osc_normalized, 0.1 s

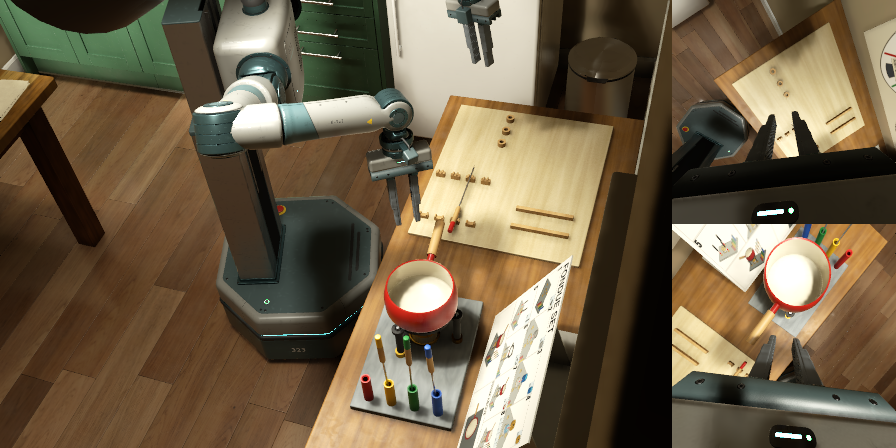R 427 -587 245, 5 -22 -97, -97 -23 0, 30. L 615 -90 270, 15 -13 -98, 75 -63 20, 30. Base. Camera 519 -1809 1588, -14 66 -74, 99 6 -13

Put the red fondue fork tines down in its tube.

[0.063, 0.129, -0.063, 0.076, 0.007, -0.076, 0.53, 0.000, 0.000, 0.000, 0.000, 0.000, 0.000, 0.53, 0.000, 0.000, 0.000]
